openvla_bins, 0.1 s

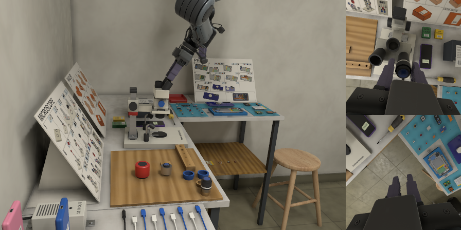R 144 -289 1507, -5 95 31, 34 -28 90, 17. L -10 -164 1292, -56 81 19, -12 -31 94, 39. Base. Camera 515, 5 -95 -31

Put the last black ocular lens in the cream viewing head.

128 128 128 128 128 128 47 133 120 126 128 128 128 124 128 128 128
